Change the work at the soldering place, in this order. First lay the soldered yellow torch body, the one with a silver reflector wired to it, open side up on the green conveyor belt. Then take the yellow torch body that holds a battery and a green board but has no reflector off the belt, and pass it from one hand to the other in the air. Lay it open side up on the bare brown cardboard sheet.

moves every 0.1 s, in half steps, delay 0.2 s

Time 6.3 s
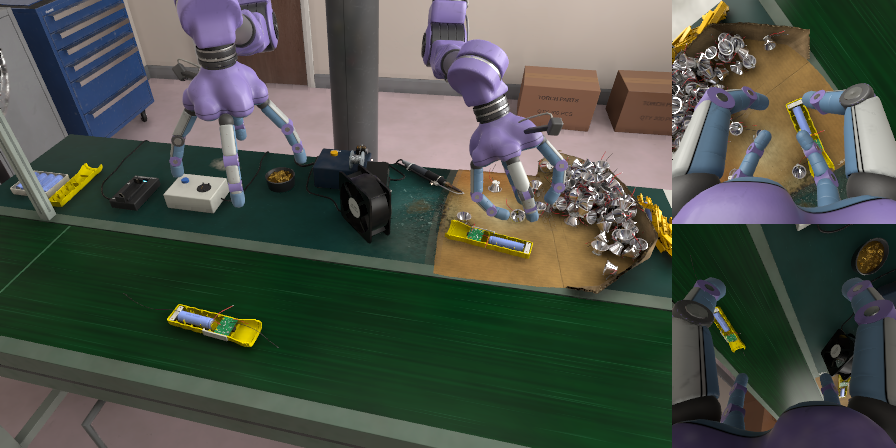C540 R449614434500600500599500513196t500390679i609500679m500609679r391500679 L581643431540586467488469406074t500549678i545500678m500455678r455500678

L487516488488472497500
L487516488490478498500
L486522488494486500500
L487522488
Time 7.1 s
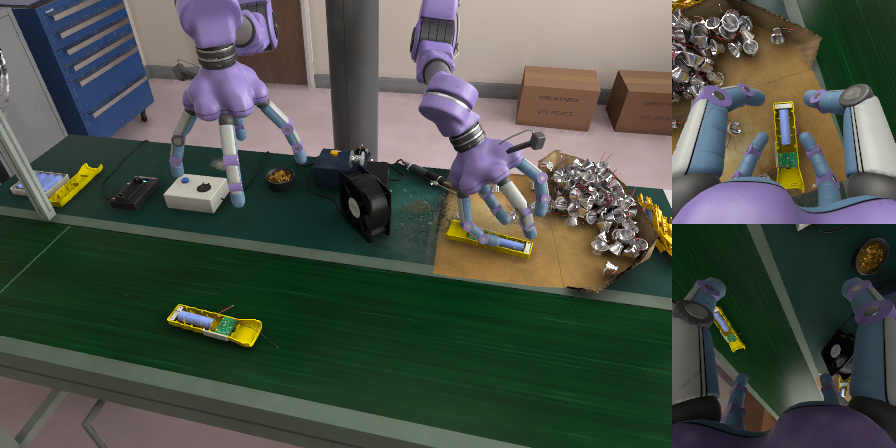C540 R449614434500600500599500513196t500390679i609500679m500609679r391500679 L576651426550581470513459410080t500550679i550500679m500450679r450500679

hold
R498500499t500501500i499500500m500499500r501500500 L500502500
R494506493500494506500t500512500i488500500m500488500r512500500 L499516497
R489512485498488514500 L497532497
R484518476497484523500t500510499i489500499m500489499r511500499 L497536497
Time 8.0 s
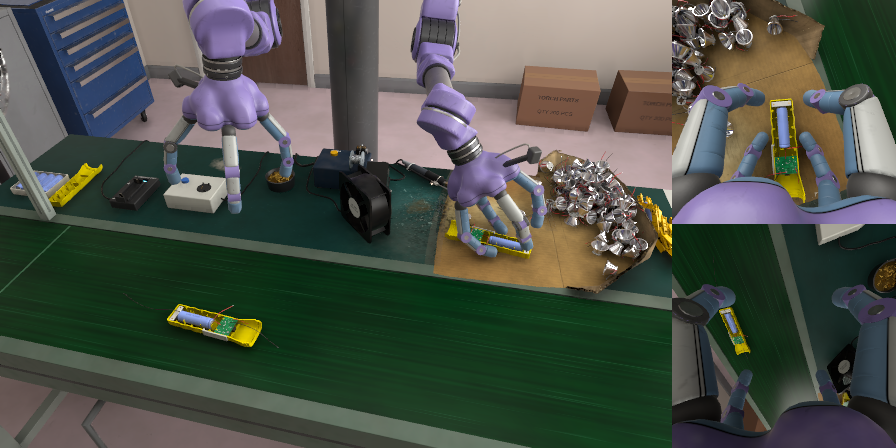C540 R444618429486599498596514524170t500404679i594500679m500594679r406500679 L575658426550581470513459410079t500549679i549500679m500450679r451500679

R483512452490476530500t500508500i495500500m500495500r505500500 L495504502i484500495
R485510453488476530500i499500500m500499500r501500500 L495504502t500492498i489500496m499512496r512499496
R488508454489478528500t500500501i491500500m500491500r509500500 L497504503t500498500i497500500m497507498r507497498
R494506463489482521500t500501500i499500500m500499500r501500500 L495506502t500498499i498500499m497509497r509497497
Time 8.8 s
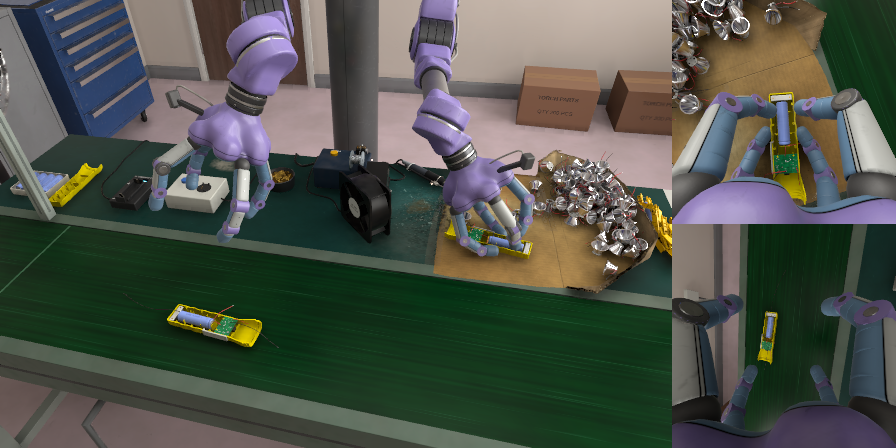C540 R437621411454586478573551546144t500416679i579500679m500579679r421500679 L573660427550581470512459410047t500532674i527500672m505466675r466505675

hold
hold
hold
hold
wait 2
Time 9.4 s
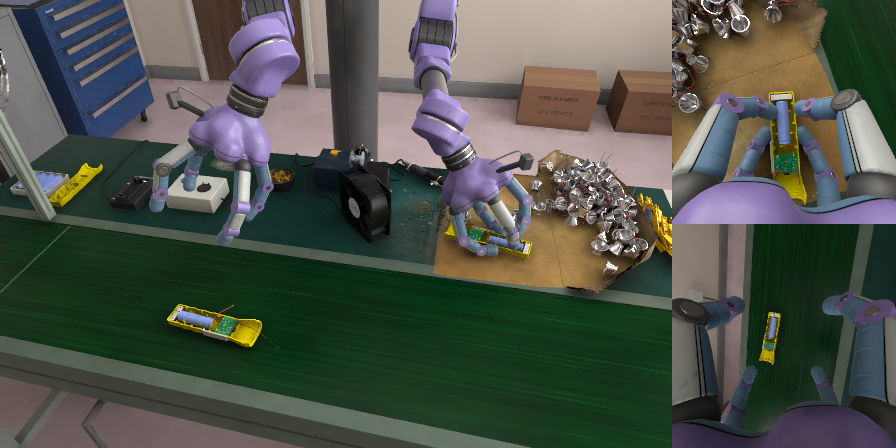C540 R437621410453585476572552547144t500418679i581500679m500581679r419500679 L573661427550581470512459410045t500532674i525500672m505467674r467505674

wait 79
R497504490497494507500 L500486500
R491510479496488516500 L500472500
R488514471494484521500 L499464497500502500500
R487514464490480524500 L497466492500504500500
R488516461489478528500 L492472484500508500500
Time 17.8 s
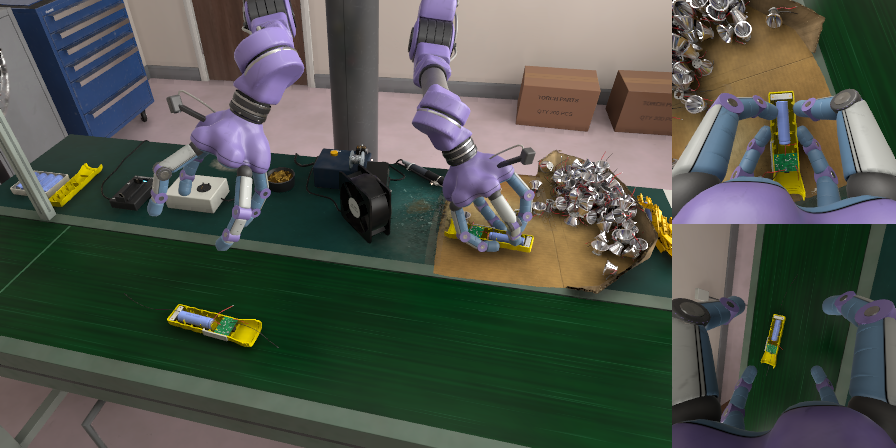C540 R436623407449581472565558549144t500418679i581500679m500581679r419500679 L573657427550581470512459410045t500531674i525500672m505467674r467505674

R489514459488476530500 L485480472498514499500
R491512458486476529500 L480484464498522499500
R492510460486476529500 L475482455498526499500
R494510463486474529500 L472480452496528498500
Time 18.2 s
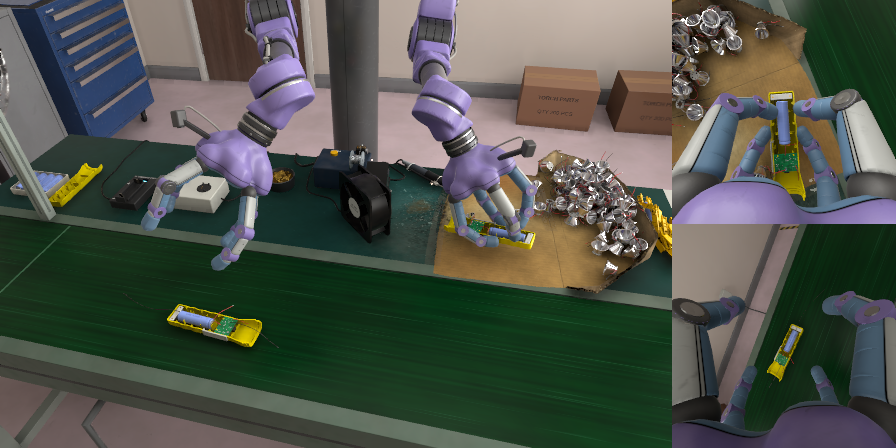C540 R433625399439568458544572553144t500418679i581500679m500581679r419500679 L571652423548581465505458409045t500531674i525500672m505467674r467505674

R493512465484474528500 L469480449494528498500
R493512469484474528500 L468482452494530500500
R492510471484474528500 L467482450494530500500
R489512478484476528500 L467488454494530500500
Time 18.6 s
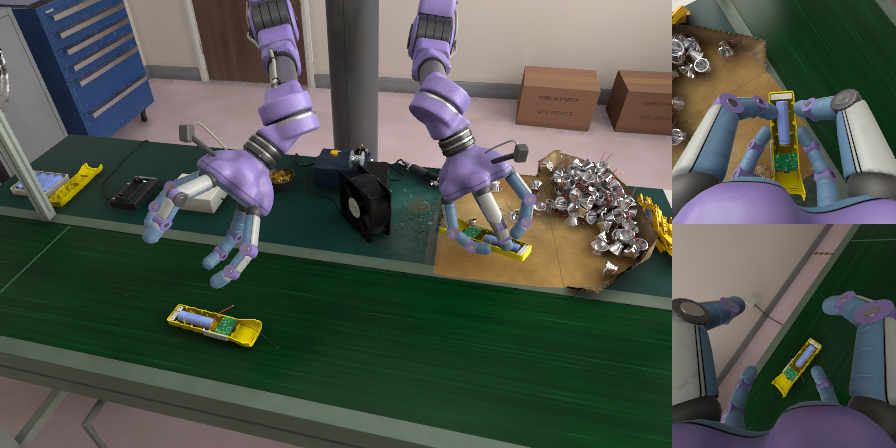C540 R431627390436550441518584551144t500418679i581500679m500582679r418500679 L565648412541579455486456411045t500531674i525500672m505467674r467505674

R485512483485476526500 L467490454494528500500
R484512487485474526500 L466492456494528500500
R480510490486474529500 L464494457492530499500
R484510491487472527500 L463498459492530499500
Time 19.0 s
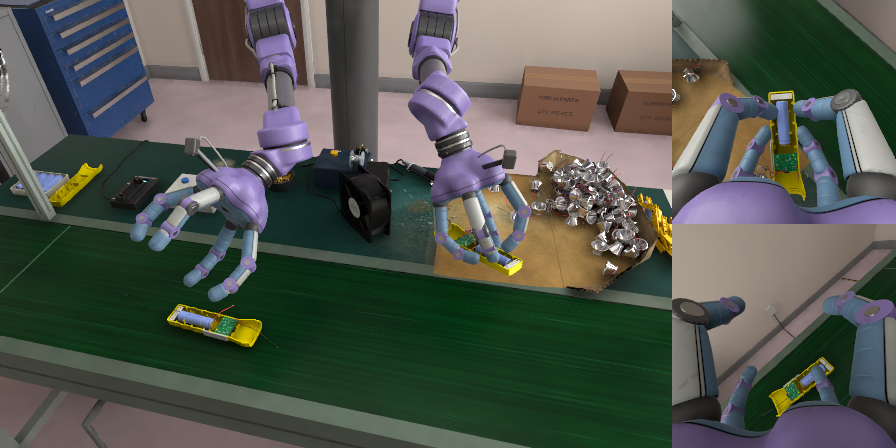C540 R429628385440531426493590543144t500418679i581500679m500582679r418500679 L557645401531577444468453418045t500531674i525500672m505467674r467505674

R493506486490470524500 L462502461493530501500
R500504483494468521500 L461506464493528501500
R508504480496466520500 L459506468491528501500
R510506480500464517500 L455510473490530498500
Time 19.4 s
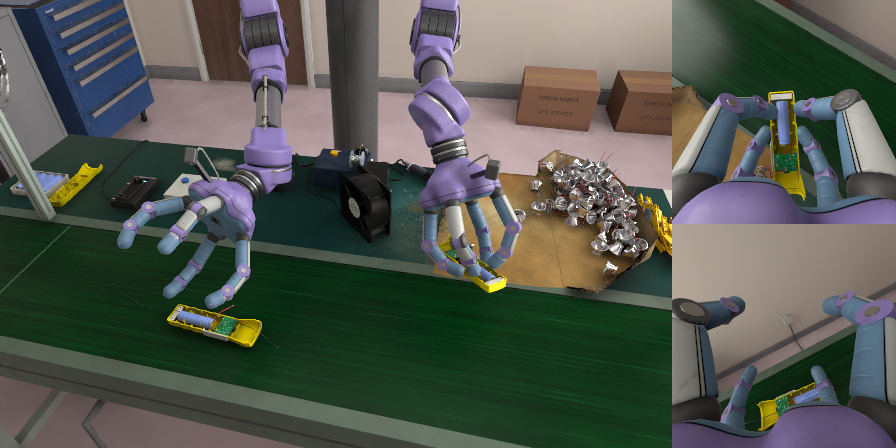C540 R427629382452514413468589532144t500418679i582500679m500582679r418500679 L549645392518574435451450429045t500531674i525500672m505467674r467505674

R515506480502464516500 L452512476490530498500
R515506478505464515500 L447514481490528498500
R516508481508464512500 L446514484490526498500
R511506485509472510500 L456514491492522499500
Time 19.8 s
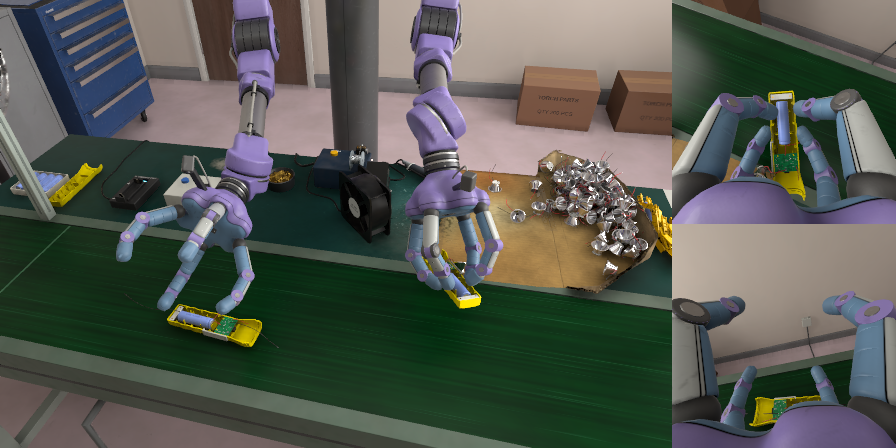C540 R431630377474510404450584522144t500418679i582500679m500582679r418500679 L538647386505569428437447444045t500531674i525500672m505467674r467505674

R508504490508480507500 L468510493494516500500
R505504493509482506500 L476508496494512498500
R505504493509484504500 L476506496494510498500
R505502493509482506500 L477508497494510498500
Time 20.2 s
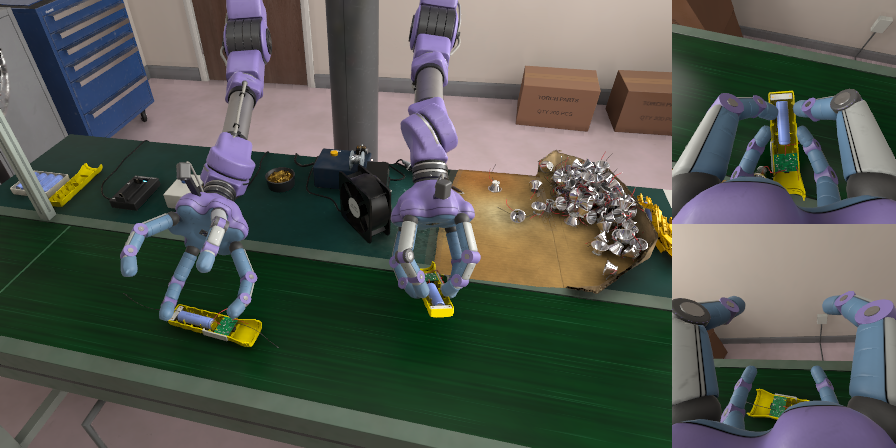C540 R434632374491515401440579517144t500418679i582500679m500582679r418500679 L530649384496565424429445456045t500531674i525500672m505467674r467505674

R505504493510480506500 L480508496496508500500
R502506496510480506500 L482508497496508500500
R501510498514480508500 L485512494496506498500
R497514501520476510500 L493524491498504499500
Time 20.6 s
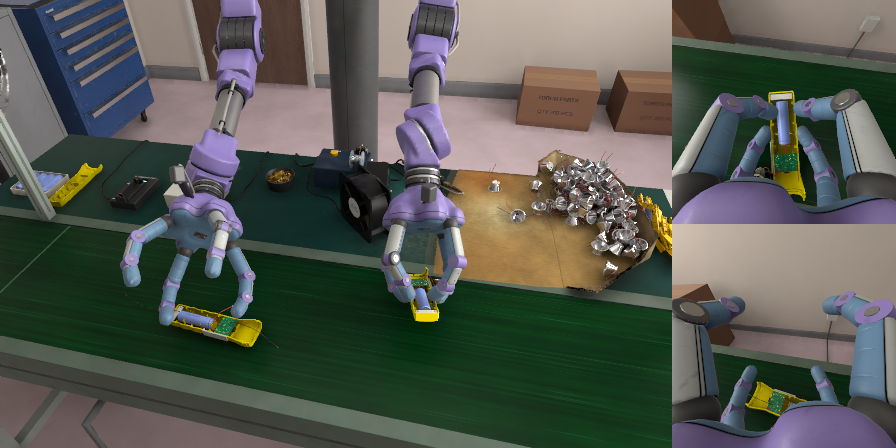C540 R435633373504521402435575514144t500418679i582500679m500582679r418500679 L525650383492562422426444463045t500531674i525500672m505467674r467505674

R489518506526474511500 L496528488
R483522515528474511500 L500530489
R477524519528478511500 L499528493
R474526522528480511500 L498524495
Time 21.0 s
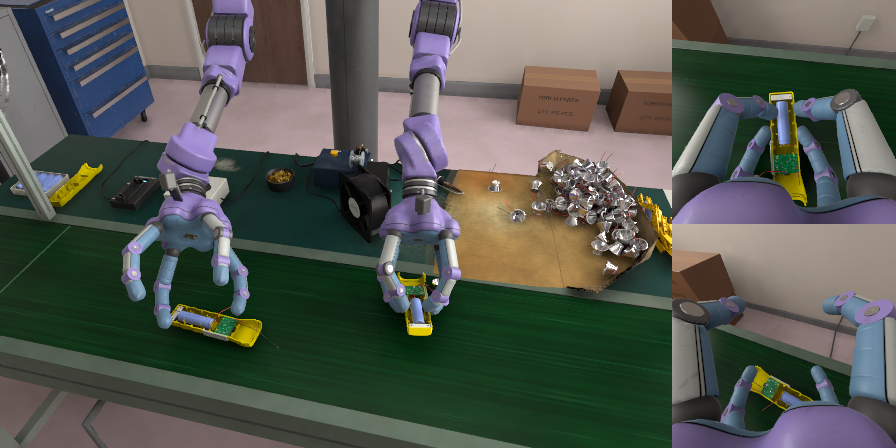C540 R435637374518537409428568513144t500418679i582500679m500582679r418500679 L523655381490561422424444466045t500531674i525500672m505467674r467505674

R473526524526484511500 L500518496
R478526517519490508500 L501514498
R485524509511496505500 L500510500
R496520505
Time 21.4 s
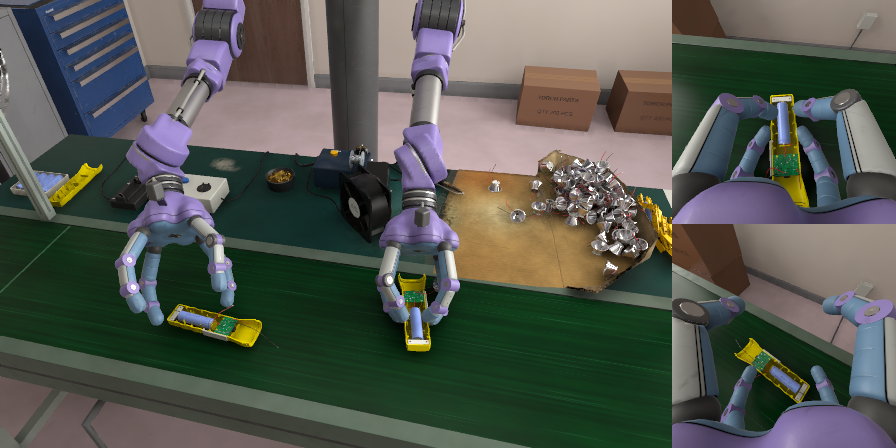C540 R430643379525554420421559515144t500418679i582500679m500582679r418500679 L523660380490561422424444466045t500531674i525500672m505467674r467505674

R500510500
hold
hold
hold
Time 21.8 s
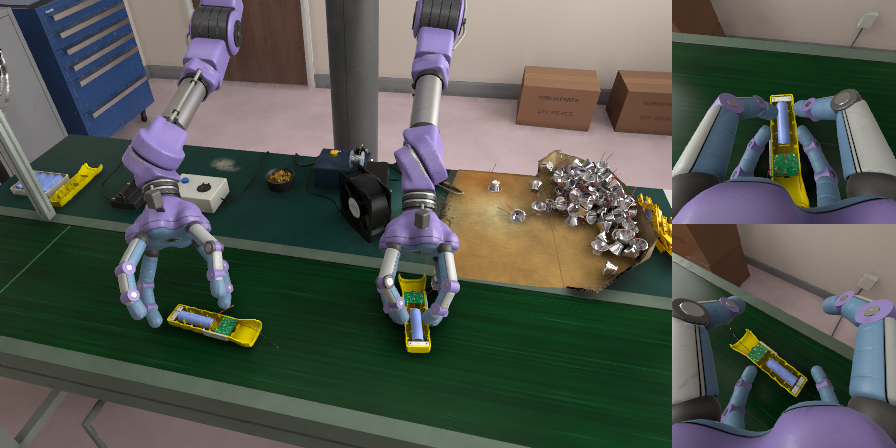C540 R429647380525557422420557516144t500418679i582500679m500582679r418500679 L523660380490562422424444465045t500531674i525500672m506467674r468506674

hold
hold
hold
hold
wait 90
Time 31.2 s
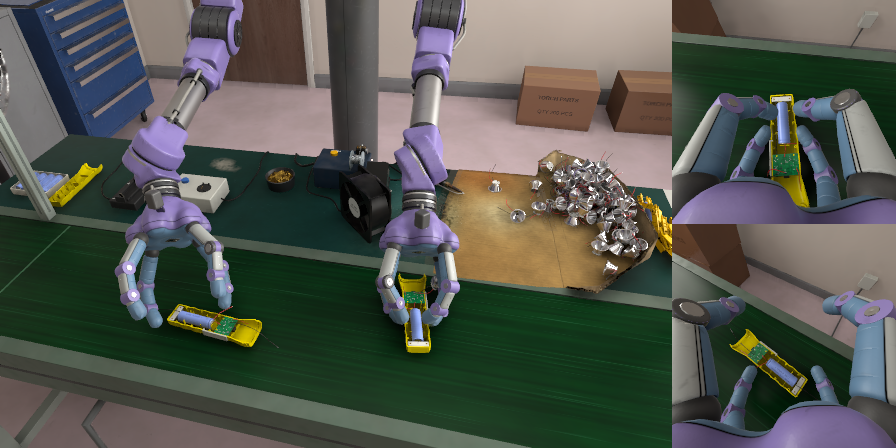C540 R429647380525557422420558516144t500418679i582500679m500582679r418500679 L523660380490562422424444465045t500531674i525500672m506467674r468506674

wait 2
R500502500 Lm496508497r507496497
R499506502501500498500 L500500500t500501500i502500501m496506498r505496498
R501512503 L500496500500500500500t500508503i511500505m496497502r496496502
R501516503 L501490498t500514504i519500506m496488504r488496504
R501520503 L502484496t500514504i520500506m496486504r485496504
R499518502 L500484496t500511502i516500503m495484503r484495503
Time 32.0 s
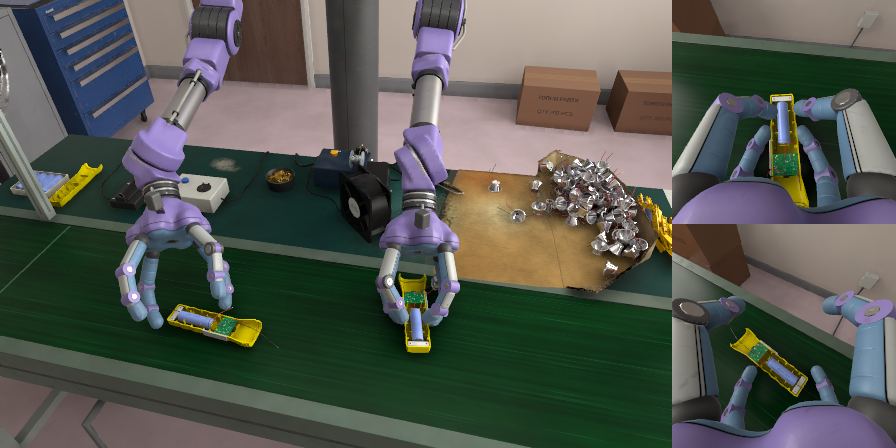C540 R429648380526557422420558516144t500418679i582500679m500582679r418500679 L523660380490562422424445465047t500534674i528500673m506467675r467506674

R500516500t500502500i499500500m500499500r501500500 L500486496m497491502r491497502
R502510501t500506500i493500500m500493500r507500500 L500476496t500503501
R506506500502498501500t500510500i487500500m500487500r513500500 L502466496m500500499
R509506504504498502500t500514499i480500499m500480499r520500499 L506468496494498500500m500501499r501500499
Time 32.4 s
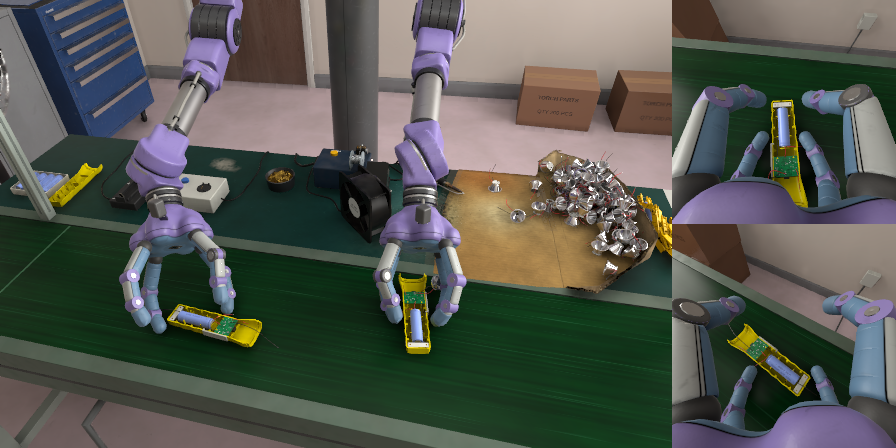C540 R429652381526557422420558516144t500418679i581500679m500581679r419500679 L523657379490562422424444465079t500549678i549500679m500450679r450500679

R509504504506496502500t500513499i482500499m500482499r518500499 L515476491485498500500r501500500
R511508511506494500500t500516498i480500497m500480497r520500497 L520482489477498499500
R510506513506494502500t500499501i504500501m500504501r496500501 L523480486470498501500
R512508518507492503500t500495501m500510501 L521480491467500502500
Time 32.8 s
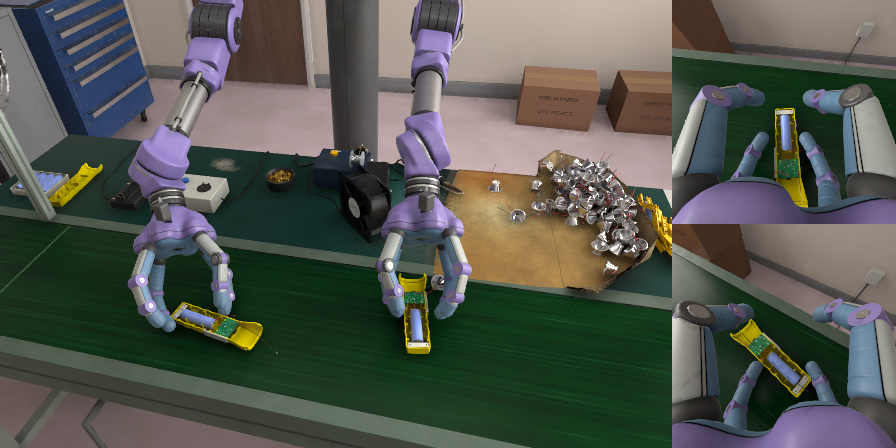C540 R430653382527559424420557516111t500433678i563500678m500563678r437500678 L525651378491558419425443467080t500550679i550500679m500450678r450500679

R514506519506490502500t500498501i507500502m499510502r493500502 L517480496464502503500
R512510522506490502500m497505501 L509480504464508505500
R511512526506490500500t500505500i495500500m497497501r505500500 L503478508464510505500
R511510526506490500500t500505500i495500500m496496500r505500500 L504478512468510504500
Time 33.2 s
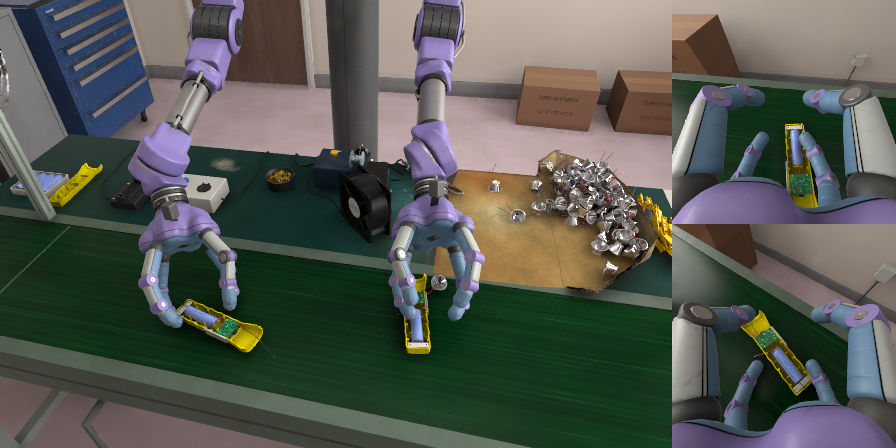C540 R433654385530563428417555513111t500434679i565500679m503564679r435500679 L529646375491538408425436481080t500550679i550500679m500450678r450500679

R511512526506492500500t500501500i499500500m496499500r501500500 L498480514473514502500
R511510526506492500500t500505500i493500499m497493499r507500499 L501478518475518503500
R512504529506490500500t500511498i485500497m499485497r515501497 L504476521473522502500
R509506530504490502500t500512497i483500496m499483496r516500496 L506476522476524501500
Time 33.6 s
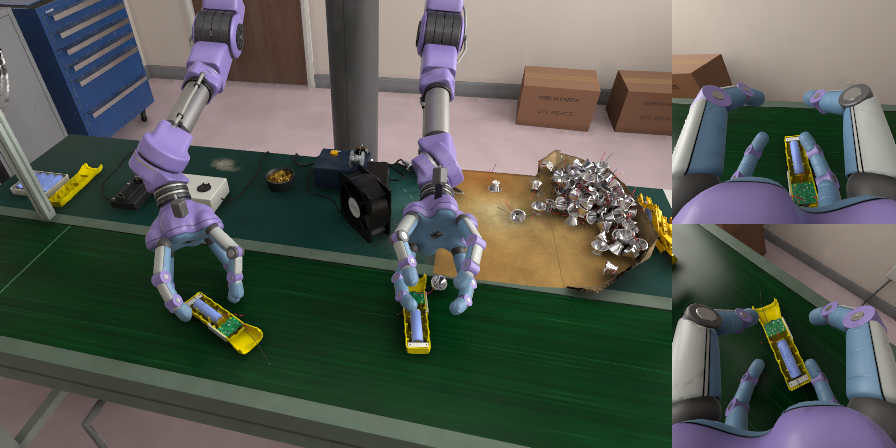C540 R435656390533566433416553510102t500440679i560500679m501561679r440499679 L529640377483517403426432501080t500550679i550500679m500450678r450500679

R509504525504490502500t500516496i479500494m500478494r521500494 L511474522479526498500
R506502517504492502500t500514497i482500495m500482495r517500495 L513482521484526498500
R503500508t500495503i509500504m500508504r491500504 L513490516491522496500
Rm499516506 L509492510494514498500
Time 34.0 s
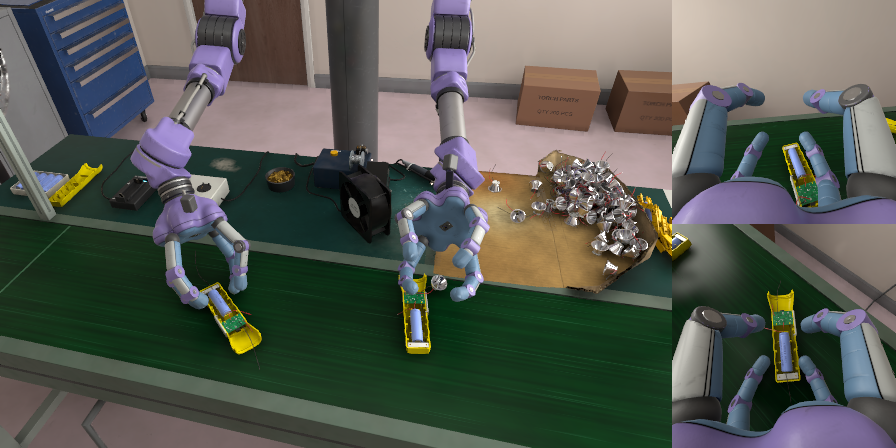C540 R438657396537569437414551506071t500453676i543500675m500544675r457500675 L529634382466500406429434525080t500550679i550500679m500450678r450500679

Rm499519506r482501505
Rm499507502r493500502 L502500501500502500500
Rm500501500r498500500
Rr501500500
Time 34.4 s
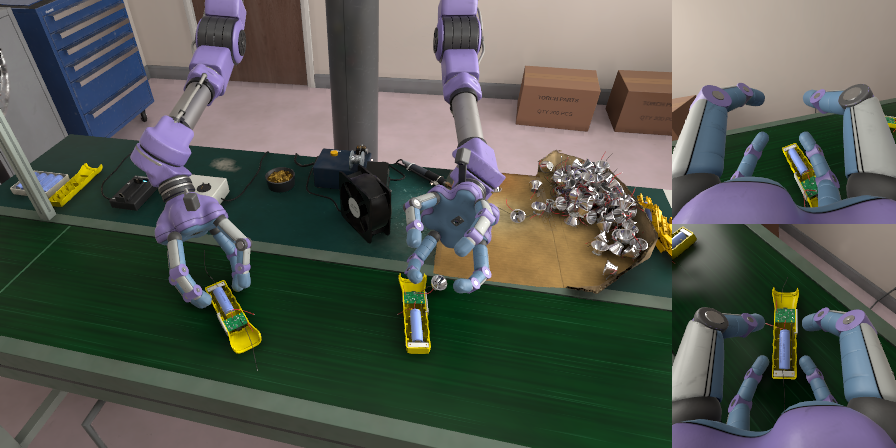C540 R438657397538569439414551505083t500449679i550500679m500552679r449500679 L531633384456497410431437536080t500550679i550500679m500450678r450500679

Rt500504500i497500500m500496500r505500500
R499502502t500504499i494500499m500494499r505500499
R499504502t500509498i487500497m500487497r512500497
R498504504t500513496i481500494m500481494r518500494
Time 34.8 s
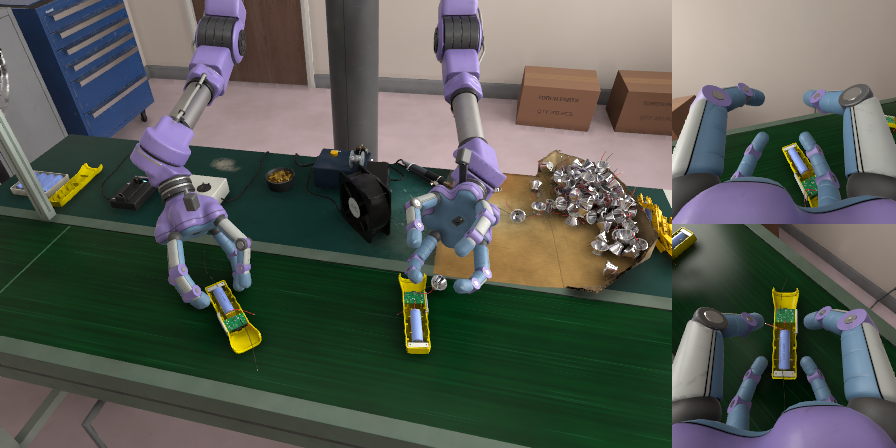C540 R438657397538569439414551505083t500449679i551500679m500552679r448500679 L531633384456497410431437536080t500550679i550500679m500450678r450500679

R497504503t500501501i499500501m500498501r501500501
R497504503t500500502i501500503
R496506505t500504503i498500504m499507503r493501503
R498508506t500510501i490500501
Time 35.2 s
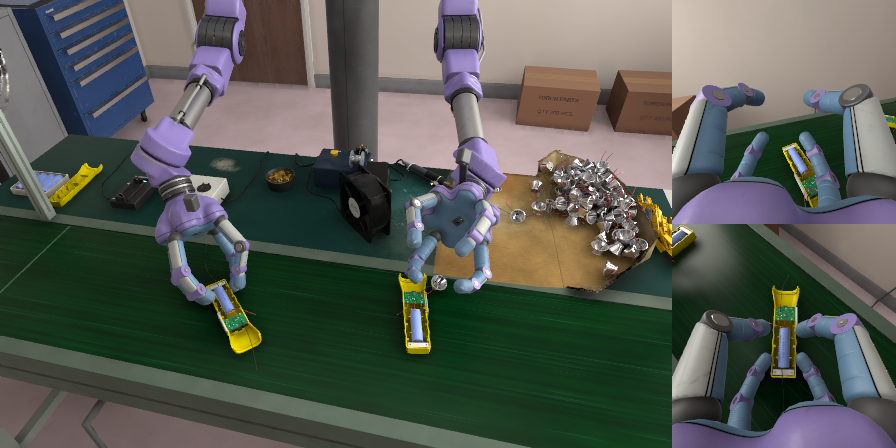C540 R438658398538569439414551505059t500460676i536500675m501538676r461499676 L531633384456497410431437536080t500550679i550500679m500450678r450500679

R498512506t500512500i488500500
R498512506t500502499i496500498m499495499r504501500
Rt500506497i491500496m498487497r512502498
Rt500510494i485500492m498479493r520503494
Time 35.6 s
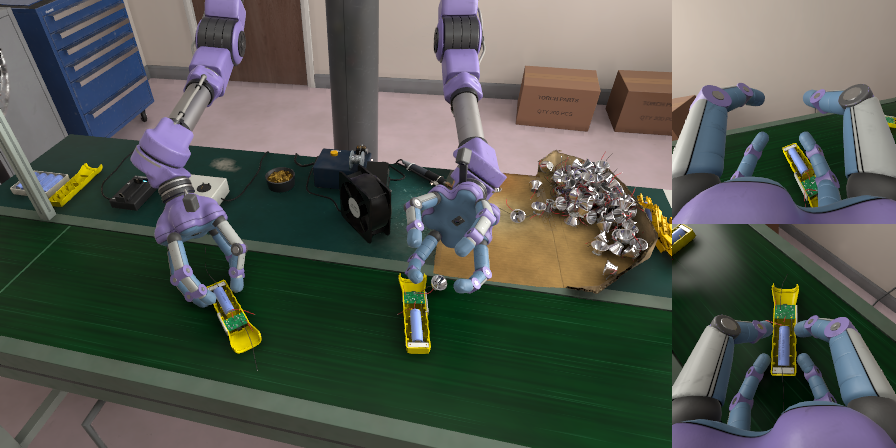C540 R437659398538569438414551505057t500466679i532500679m502543678r457498678 L531633384456497410431437536080t500550679i550500679m500450678r450500679

Rt500514494i481500491m498478492r521502492
Rm497481492
Rt500504498i494500497
Rt500501500
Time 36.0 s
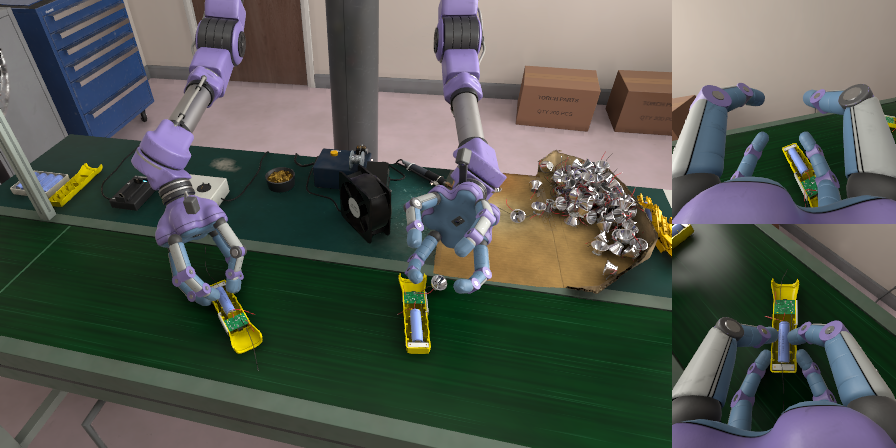C540 R437660399538569439414551505035t500477674i517500672m506532676r467495676 L531633384456497410431437536080t500550679i550500679m500450678r450500679

Rm492487494
hold
Rr513508494
hold
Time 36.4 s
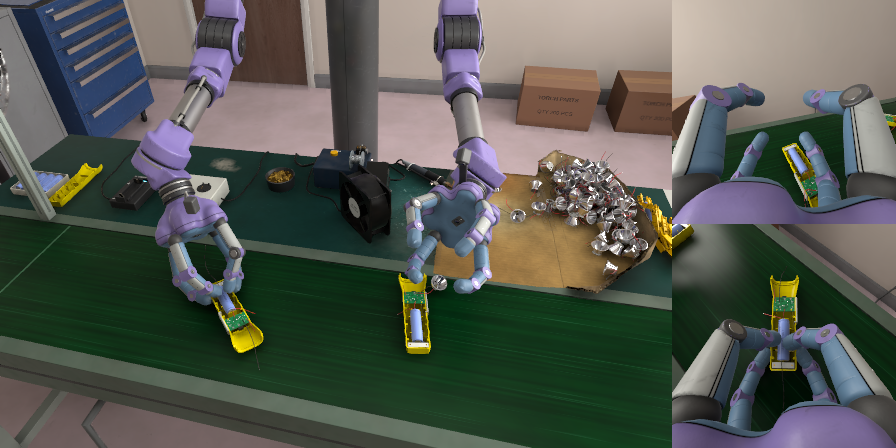C540 R437660399538569439414551505028t500481672i511500669m508529675r469492675 L531633384456497410431437536080t500550679i550500679m500450678r450500679

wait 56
R500486500 L514504497502506494500t500501500i501500500m500498500r499500500
R501472498 L528506494507512488500
R504464500500498500500 L542502491511520483500
R510466502501496498500 L546494493514524482500r499500500
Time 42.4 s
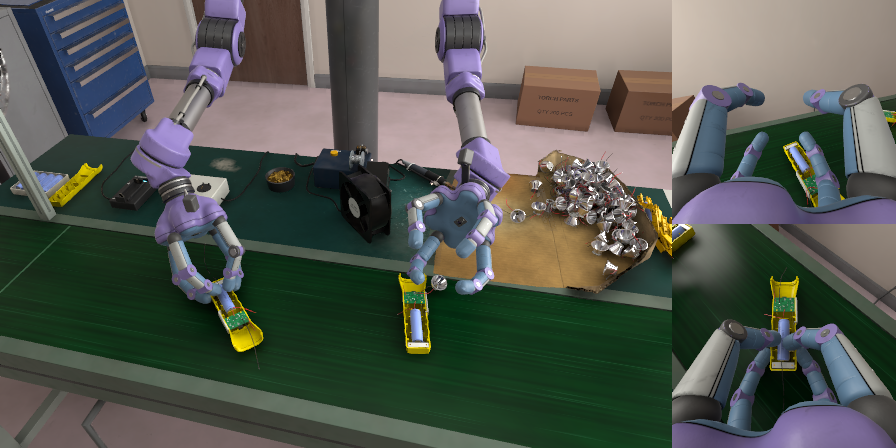C540 R437658399538569439414551505028t500481673i511500669m508529675r469492675 L533633384454499411430438537081t500550679i550500679m500450678r450500679

R526468506501490498500 L547480496516528481500
R542470508501484498500 L540468501517530479500
R560472512503478499500 L535452505517530479500
R572468514503474499500 L525442512517530479500
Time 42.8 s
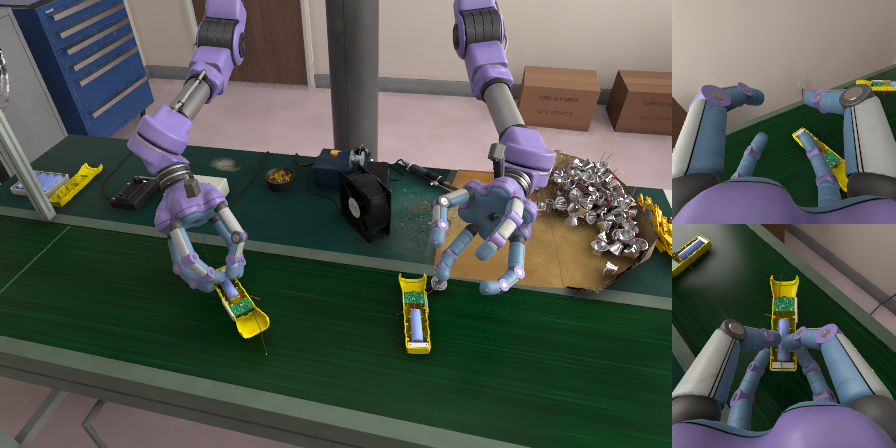C540 R441651400541569441414552501028t500481673i511500669m508529675r469492675 L541631383440515422430444543083t500551679i551500679m500448679r449500679

R575466518501470498500 L518430518515532480500
R574464519502470496500 L512424524513532479500
R575464522502468496500 L509426532512532477500
R575464522501468498500 L506428539512530475500
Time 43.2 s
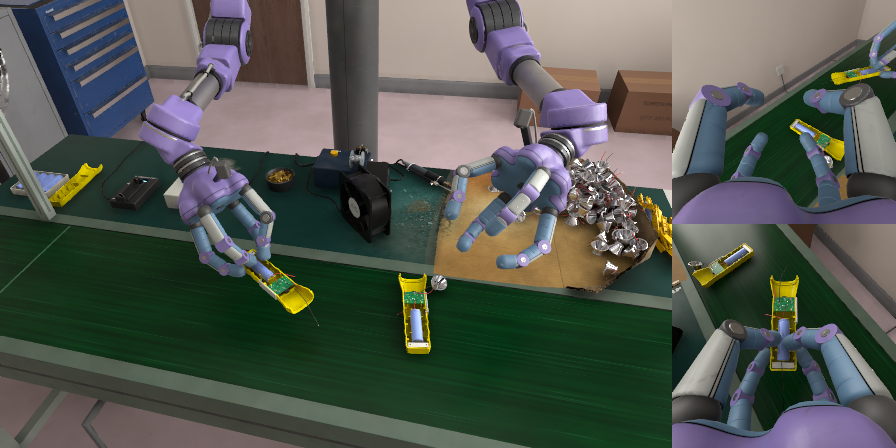C540 R456645403552570450416552485028t500481673i511500669m508529675r469492675 L546620387428533438432449553083t500551679i551500679m500448679r449500679

R575464522501468498500 L506438543514528476500
R575462522499470497500 L504448547517526474500
R574462524502470496500 L501460550519526475500
R573462523502470496500 L495470554519524473500
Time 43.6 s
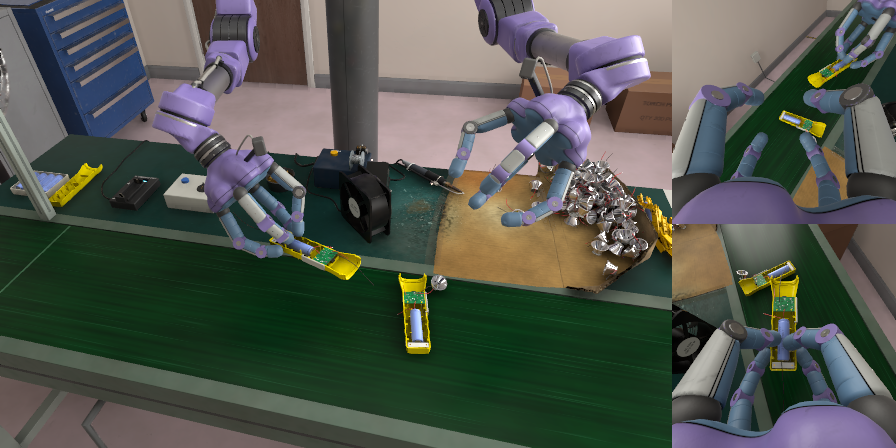C540 R472637408562569463422553467028t500481673i511500669m508529675r469492675 L548607396426551457434456561083t500551679i551500679m500448679r449500679

R573460521502470496500 L485482557521524476500
R574462524501470498500 L473490560522526477500
R574460524501470498500 L460498561522528479500
R572462525501472498500 L452504560519530480500
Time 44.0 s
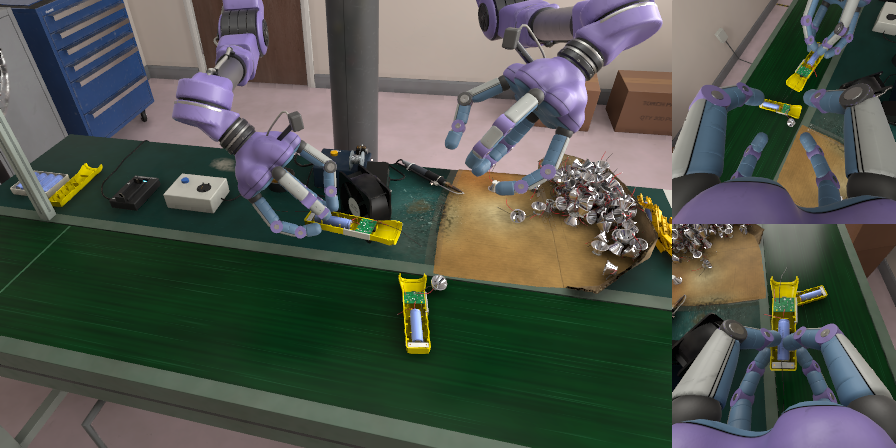C540 R488629414570568478432555451028t500481673i511500669m508529675r469492675 L547602408432569477436459565083t500551679i551500679m500448679r449500679

R567460525501472498500 L455510553516526483500
R562464523501474498500 L460508540512522486500
R550470520501478498500 L462514525508514490500
R539478516501484498500 L461518512504508495500
